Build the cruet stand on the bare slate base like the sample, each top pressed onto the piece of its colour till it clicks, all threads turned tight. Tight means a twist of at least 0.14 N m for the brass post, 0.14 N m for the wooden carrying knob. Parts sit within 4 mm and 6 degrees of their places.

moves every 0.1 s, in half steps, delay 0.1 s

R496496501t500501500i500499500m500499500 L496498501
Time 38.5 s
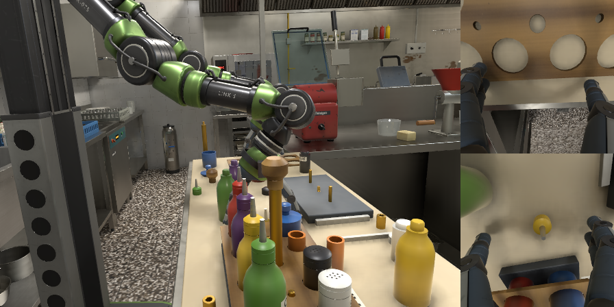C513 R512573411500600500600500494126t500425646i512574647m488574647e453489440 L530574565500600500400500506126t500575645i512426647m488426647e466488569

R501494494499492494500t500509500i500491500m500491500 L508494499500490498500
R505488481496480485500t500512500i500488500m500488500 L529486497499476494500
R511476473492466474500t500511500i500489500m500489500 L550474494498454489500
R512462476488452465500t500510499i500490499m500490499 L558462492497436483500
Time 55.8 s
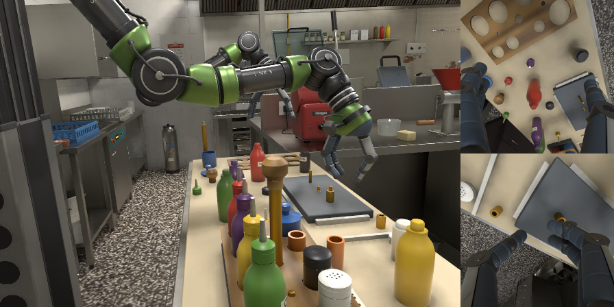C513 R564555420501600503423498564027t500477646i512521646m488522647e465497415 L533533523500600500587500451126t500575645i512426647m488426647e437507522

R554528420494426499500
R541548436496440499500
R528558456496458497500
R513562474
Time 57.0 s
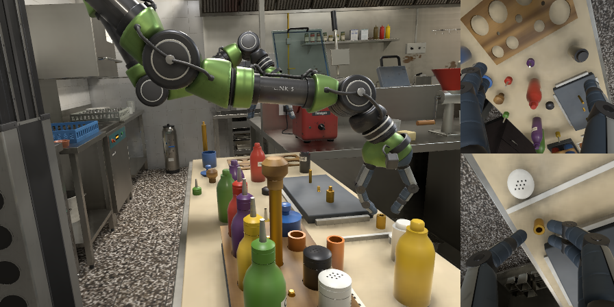C513 R574569406500600500403500524025t500479646i512520646m488521647e472491409 L533533523500600500587500451126t500575645i512426647m488426647e437508522

R498528502t500503500i500498500m500497500
R498532502t500503499i500498500m500498500
Rt500507498i500495499m500495499
R498512500t500501500i500499500m500499500
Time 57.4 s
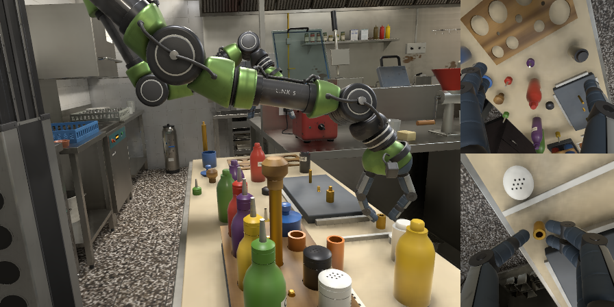C513 R574574406500600501403500524016t500484644i512517646m488517646e475489409 L533533523500600500587500451126t500575645i512426647m488426647e437508522

Rt500498500
R496500499t500501501i500498501m500497500
Rt500503501i500497501m500496501
Ri500496500m500496500
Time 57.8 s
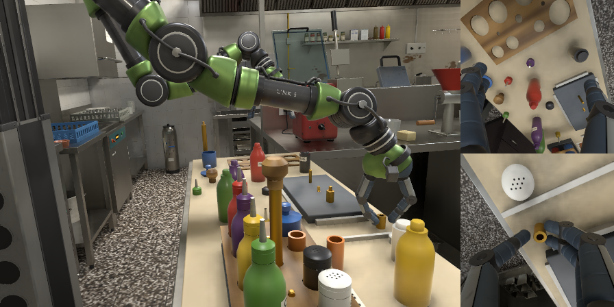C513 R574574406500600500403500524015t500484645i512516647m488515646e475489409 L533533523500600500587500451126t500575645i512426647m488426647e437508522

Rt500500501i500499500m500499500
Rt500504499i500496499m500496499
Rt500508497i500493498m500494498
R496494499t500511495i500491497m500491497
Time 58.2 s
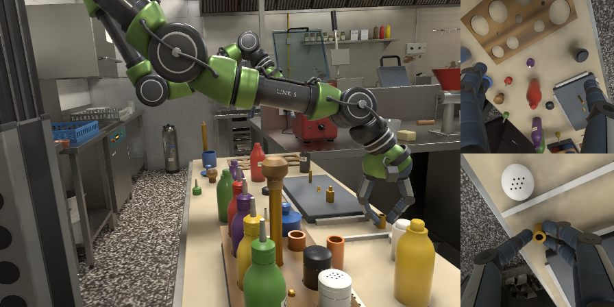C513 R574574406500600500403500524009t500487645i512513646m488512646e475489409 L533533523500600500587500451126t500575645i512426647m488426647e437508522

R496480499
R495464503
R491440515t500507497i500492497
R486422534m500492497
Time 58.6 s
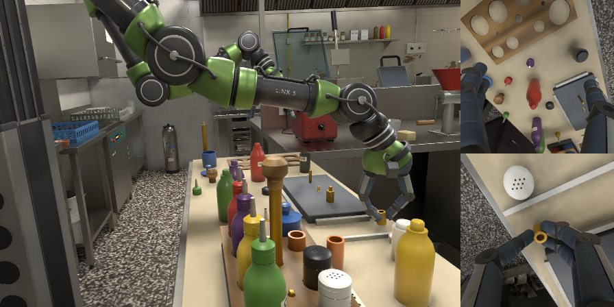C513 R574569407500600500403500524006t500489644i512513646m488512646e473491409 L533533523500600500587500451126t500575645i512426647m488426647e437508522

R475420565t500508497
R466426594
R458440617
R454448626500500502500
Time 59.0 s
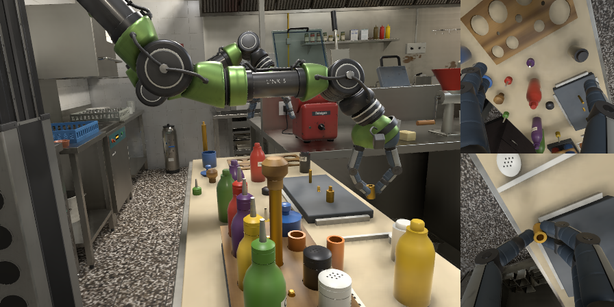C513 R570559419501600500403500524006t500489644i512512646m488512646e466496413 L533533523500600500587500451126t500575645i512426647m488426647e437508522

R453456632
R453462634
R453466634500500502500
R453468634
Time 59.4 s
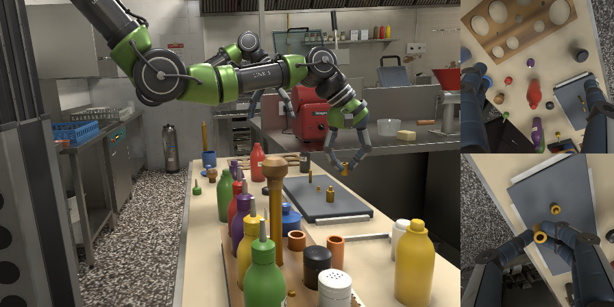C513 R563552440500600500403500524006t500489644i512512646m488512646e462498421 L533533523500600500587500451126t500575645i512426647m488426647e437507522

R453474634501500504500
R453482632503500507500
R460500615503500509500
R468520594503500509500
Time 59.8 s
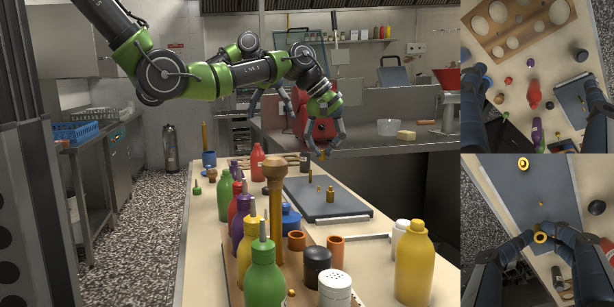C513 R555550463497600501403496524006t500489644i512512646m488512646e461497430 L533533523500600500587500451126t500575645i512426647m488426647e437507522

R478538561
R486548532501500504500
R492538513t500507498
R495522503
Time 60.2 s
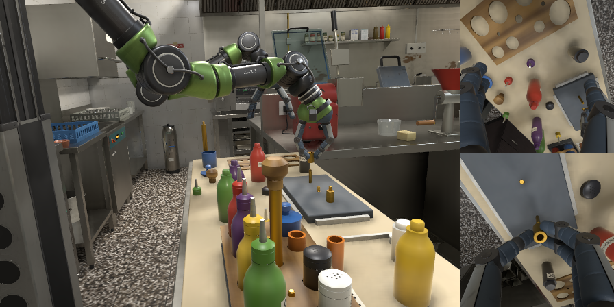C513 R554556469494600501403494524006t500488644i512512646m488512646e462495433 L533533523500600500587500451126t500575645i512426647m488426647e437507522

hold
hold
Rt500506498i500494498m500494498
Rt500505498i500495498m500495498
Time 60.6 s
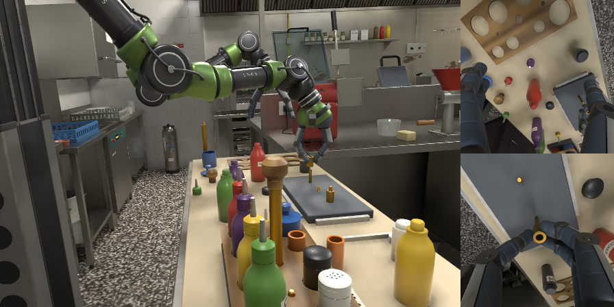C513 R553557469494600501403494524007t500488645i512512646m488511646e462495433 L533533523500600500587500451126t500575645i512426647m488426647e437507522

Rt500504498m500496498
Rt500504499i500496499
Rt500504499m500497499
R499498496t500505498m500496498
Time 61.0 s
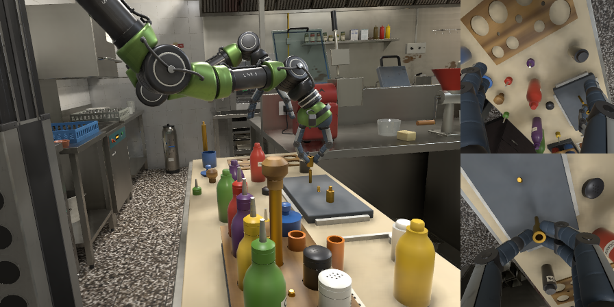C513 R553557469494600501403494524007t500487645i512512646m488511646e462495433 L533533523500600500587500451126t500575645i512426647m488426647e437507522

Ri500495498
Ri500496498m500496499
Rt500504498
Rt500505498i500495498
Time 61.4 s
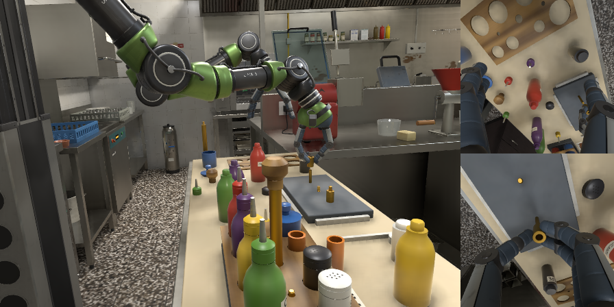C513 R554557469494600501403494524007t500487645i512512646m488512646e462495433 L533533523500600500587500451126t500575645i512426647m488426647e437507522

Rt500506498m500494498
Rt500507498i500494498
R496504499
R496512499
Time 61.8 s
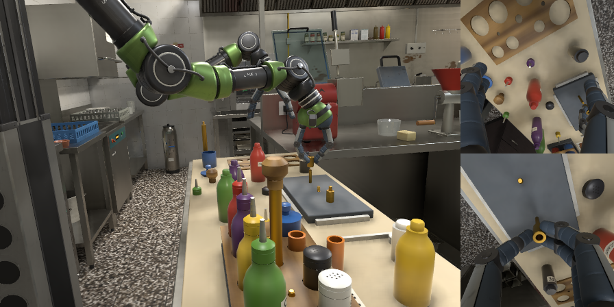C513 R554558469494600501403494524007t500488645i512512646m488511646e462495433 L533533523500600500587500451126t500575645i512426647m488426647e437507522

R496520499t500505498i500495498m500495498
R498522500t500504498m500496498
R498518500t500503499i500496499
Ri500497499m500497499
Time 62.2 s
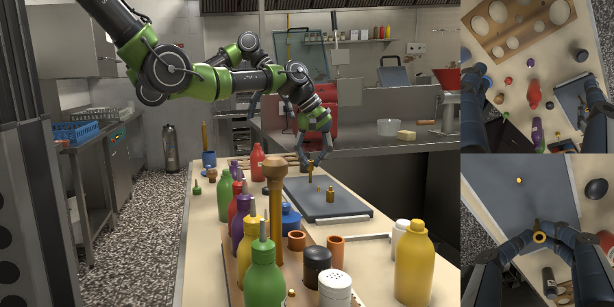C513 R553561469494600501403494524007t500487645i512512646m488511646e462495433 L533533523500600500587500451126t500575645i512426647m488426647e437507522

Rt500505498i500496498m500496498
R498500498t500506498i500495498
hold
Rt500506498m500495499
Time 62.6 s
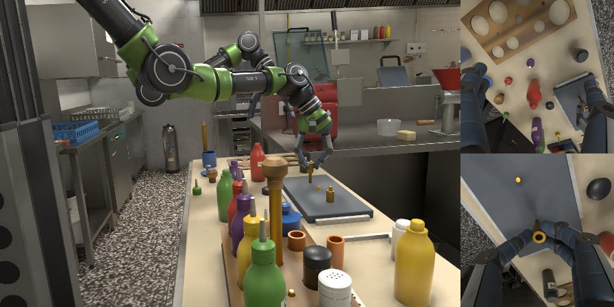C513 R553562469494600501403494524007t500487645i512512646m488511646e463495434 L533533523500600500587500451126t500575645i512426647m488426647e437507522

Rt500507497i500494498m500494498
R496508497502500498500
R496526497503500496500
R494540497505500495500t500506498m500495498
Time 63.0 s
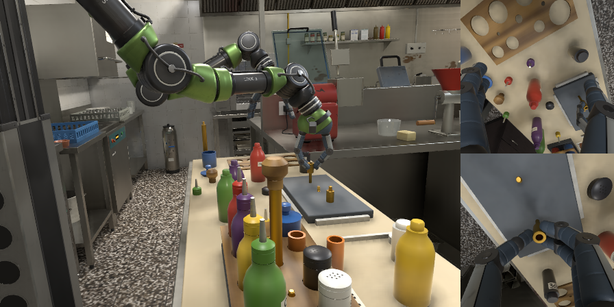C513 R554563469495600502403494524007t500488645i512512646m488511646e462495433 L533533523500600500587500451126t500575645i512426647m488426647e437507522

R496540497
R496532497
hold
Rt500505498i500495498
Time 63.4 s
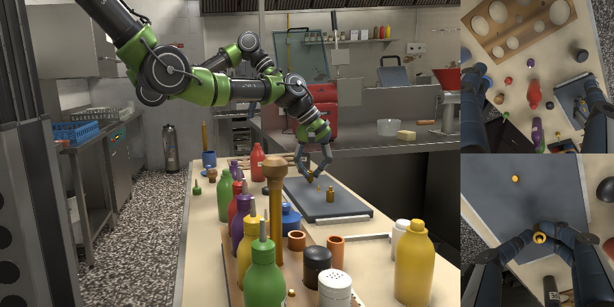C513 R553569469496600504403496524007t500487645i512512646m488511646e462495433 L533533523500600500587500451126t500575645i512426647m488426647e437507522

Ri500496498
Rm500496498
hold
Rt500506498i500495499m500495498
Rm500494498
Ri500495498
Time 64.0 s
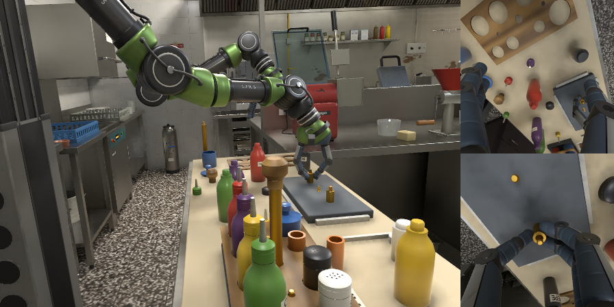C513 R553569469496600504403496524007t500487645i512512646m488511646e462495433 L533533523500600500587500451126t500575645i512426647m488426647e437507522

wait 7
Rt500503499i500497499m500497499
Rt500501500i500499500m500499500
Rt500498500i500502500m500502500
Rt500497500i500503500m500503500
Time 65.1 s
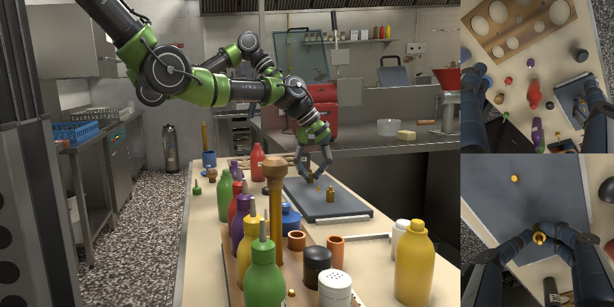C513 R553569469496600504403496524010t500486645i512513646m488512646e462495433 L533533523500600500587500451126t500575645i512426647m488426647e437507522

Rt500496500i500504500m500504500
Rt500495500i500505500m500505500
Rm500505500
Rt500497500
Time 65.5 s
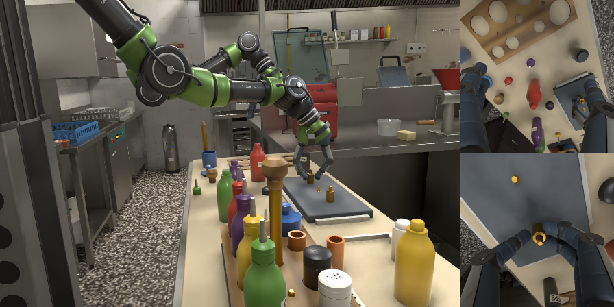C513 R553569469496600504403496524019t500481645i512517646m488518646e462495433 L533533523500600500587500451126t500575645i512426647m488426647e437507522

hold
hold
R498490498t500494500i500506501m500506500 L498488500t500491500i500509500m500509500
R498474498 L495470503t500488500i500512500m500512500
R497458495t500492500i500509500m500508500 L494468513500502500500t500489500i500511500m500511500
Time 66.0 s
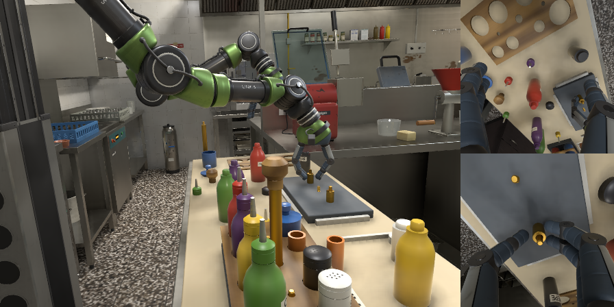C513 R553568469496600504403496524028t500476645i512522647m488522646e462495433 L533531523500600500587500451117t500568646i512434647m488434647e437507522

R497444493 L491484527500504500500t500489499i500511499m500511499
R493434479498502500500 L487512540500508500500t500489500i500511500m500511500
R488428453498508500500i500502500 L485538550500508500500t500489500i500511500m500511500
R483430422496512497500 L485554554500510500500t500488500i500512500m500512500
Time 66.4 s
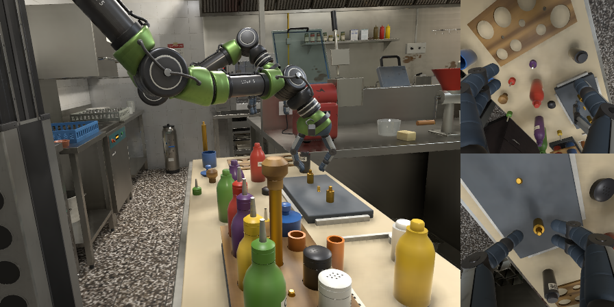C513 R553560467497600503403496524039t500471645i512527646m488527646e459498431 L532531528500600500586500449094t500557646i512445647m488445647e437507524

R477434395496518497500 L485562554500508500500t500488498i500512497m500512497
R474444376496520497500 L485568552500508500500t500489494i500512493m500512493
R472450365496522499500 L483570552500508500500t500488488i500513487m500513487
R471458361498524500500 L485572552502508500500t500488486i500512487m500512487
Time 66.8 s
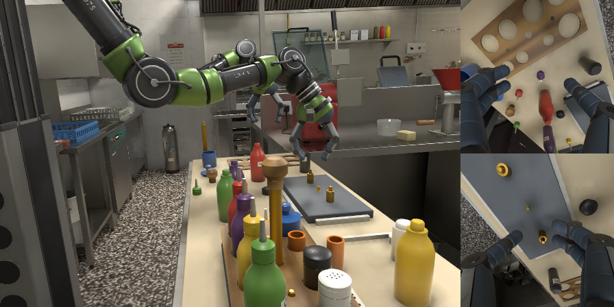C513 R550550451499600502406498533039t500471645i512528646m488528646e453503423 L530541536500600500583500445065t500542642i512460642m488460642e434508526

R471462361498524500500 L485572552502508500500t500489489i500511490m500511490
R471464361498524500500 L485572552500508498500t500489494i500510495m500510495
R471466361496524499500 L485572550500508498500t500490498i500509499m500509499
R471466359496524499500 L486574546500508498500t500492497i500505498m500505498
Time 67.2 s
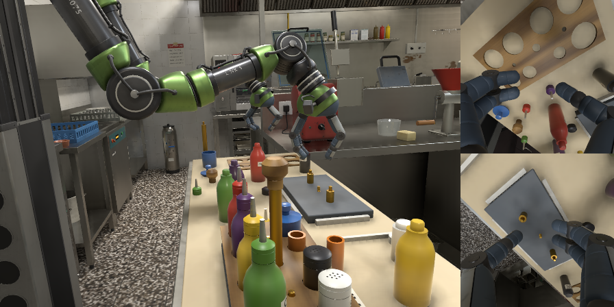C513 R546544429499600501411499545039t500471645i512528646m488528646e448507416 L528552545500600500581500441038t500529630i512474631m488474631e432509528

R471466359498524500500 L487576542500508500500t500497500i500503500m500503500
R471466359498524500500 L488578536t500493497i500505498m500505498
R471466359498524500500 L491580529500504500500t500487493i500511496m500511496
R471468361498524500500 L493576517t500497499i500502500m500502500
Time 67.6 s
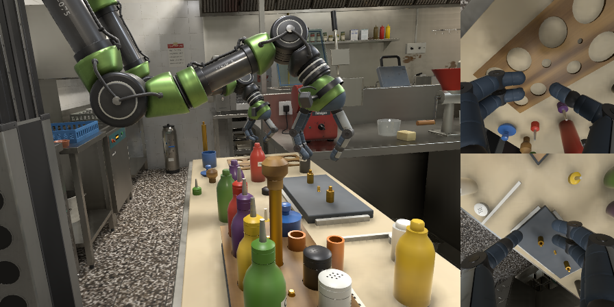C513 R542539407500600501418499557039t500471645i512528646m488528646e445508409 L526564551500600500579500438024t500521628i512479630m488479630e432508530

R472468364498522500500 L494566509t500504503i500497502m500497502
R474470378500520500500 L497548504t500508505
R478476399500516500500
R484482428498512500500 L498512500
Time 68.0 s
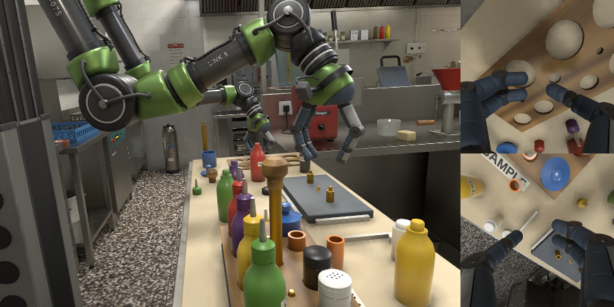C513 R538534387500600501425500566039t500471645i512528646m488528646e444509404 L526575553500600500578500438025t500521629i512479631m488479631e433508531

hold
hold
R497496493500502500500
hold
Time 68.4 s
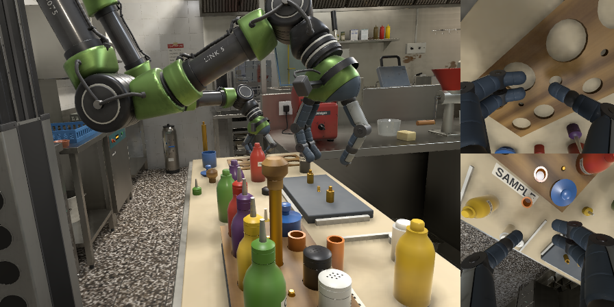C513 R537533380500600500428500569039t500471645i512528646m488528646e444508403 L526576553500600500578500438027t500522629i512478631m488478631e433508531

hold
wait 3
R498500502 L498498498
hold
hold
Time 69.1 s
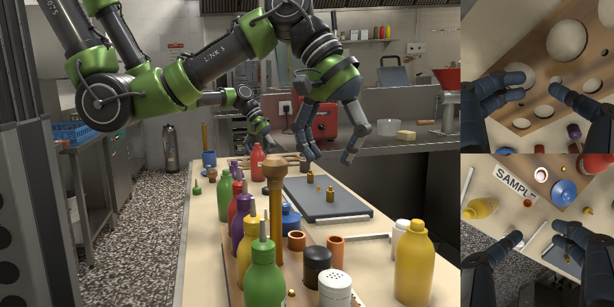C513 R537533380500600500428500569039t500471645i512528646m488528646e444508402 L526576553500600500578500438027t500522629i512478631m488478631e433508531

R498498502
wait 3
L499510496
L499522492
L499528492
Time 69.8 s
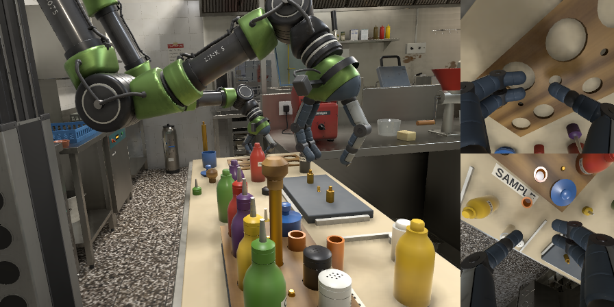C513 R537533380500600500428500569039t500471645i512528646m488528646e444508403 L526576553500600500578500438027t500522629i512478631m488478631e433508531

L499528496
L498520498
hold
hold
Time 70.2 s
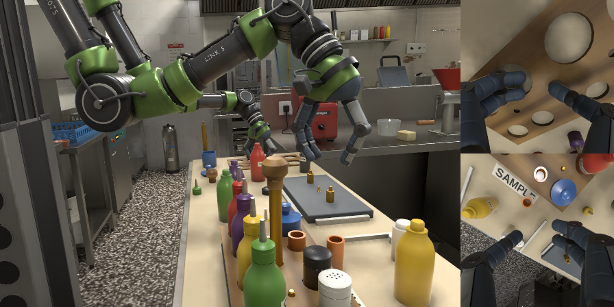C513 R537533380500600500428500569039t500471645i512528646m488528646e444508403 L526581552500600500578500438027t500522629i512478631m488478631e433508531

Lt500496500i500504500m500504500
Lt500495500i500505500m500505500
L496500499502502500500i500505500m500505500
Lt500495500i500505500m500505500
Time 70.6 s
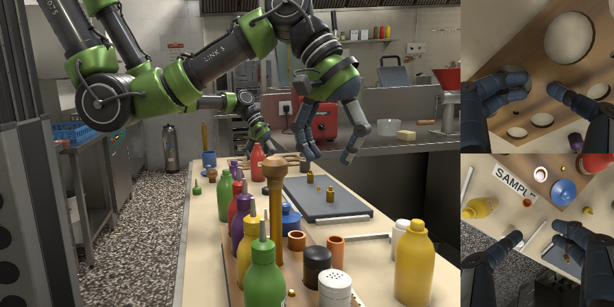C513 R537533380500600500428500569039t500471645i512528646m488528646e444508403 L526581552500600500578500437019t500519629i512482631m488482631e433508531

Lt500501500i500502500m500505500
L498500500500500500500t500500499i500501499m500501499
L498500500t500498498i500502498m500502498
Lt500495498i500503498m500502498
L498498500t500496499i500502499
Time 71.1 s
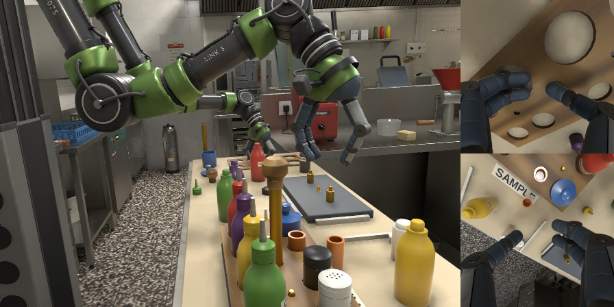C513 R537533380500600500428500569039t500471645i512528646m488528646e444508403 L526581552500600500578500437017t500518628i512483631m488484631e433508531

L498492500i500503499
L498486500
L498478500
L498474500
L498466500
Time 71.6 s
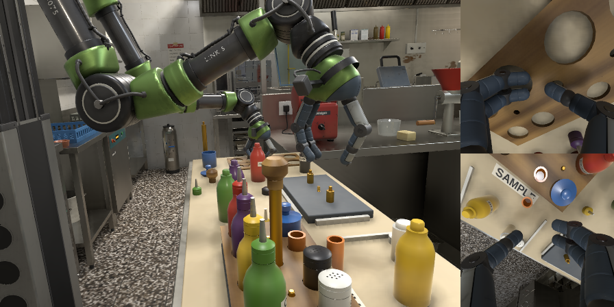C513 R537533380500600500428500569039t500471645i512528646m488528646e444508403 L526579552500600500578500437017t500518629i512483631m488484630e433508530

L498454500t500496498
L501436494
L502418486498504500500
L507408471498506500500
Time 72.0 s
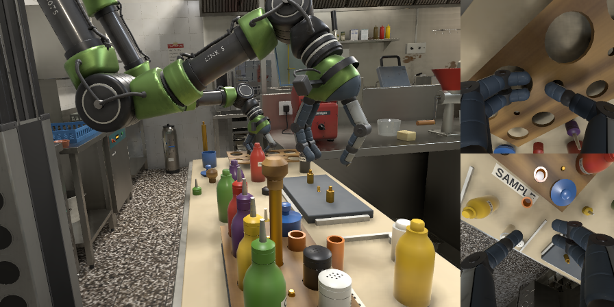C513 R537533380500600500428500569039t500471645i512528646m488528646e444508403 L526572551500600500578500437017t500518629i512483631m488484630e432509530

L511404457500510500500
L516406444500512500500
L517408436500514500500
L520412432500514500500
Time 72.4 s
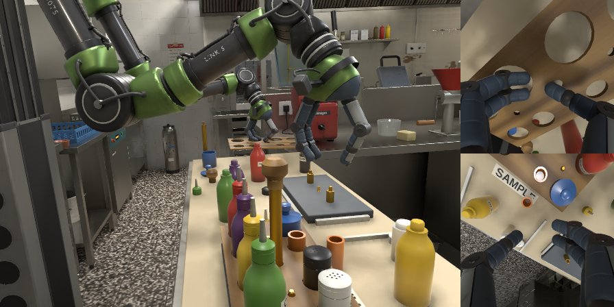C513 R537533380500600500428500569039t500471645i512528646m488528646e444508403 L528557545500600500574500433017t500518629i512483631m488484630e433508528

L520414432500514500500
L516424440498512500500
L512438451498510500500
L507460471
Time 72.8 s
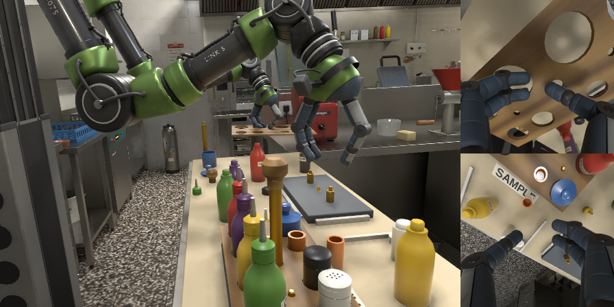C513 R537533380500600500428500569039t500471645i512528646m488528646e444508403 L531545535500600500569500428017t500518629i512483631m488484630e437507526

L503478484
L499490494500502500500
hold
hold
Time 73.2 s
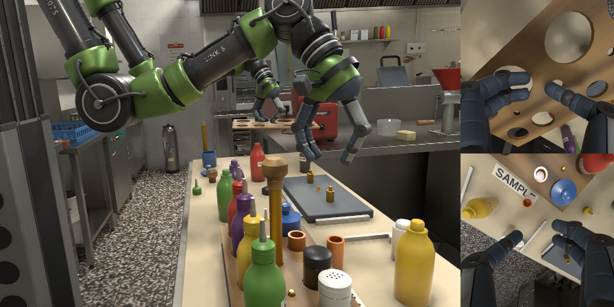C513 R537533380500600500428500569039t500471645i512528646m488528646e444508403 L532541532500600500568500426017t500518629i512483631m488484630e438507526

hold
B500496500
B500484500
B499469500
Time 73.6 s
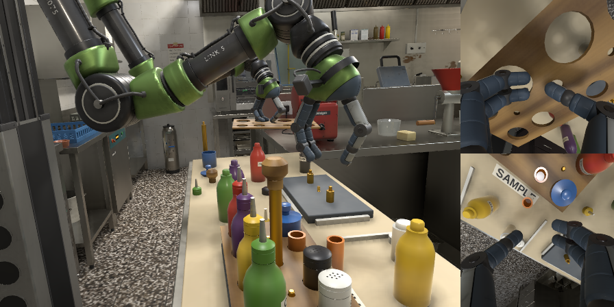C513 R537532377500600499428500569039t500471645i512528646m488528646e444508400 L532541529500600499567499426017t500518629i512483631m488484630e439507523

L498496489 B499459501
B499458500
B499465500
B500479500
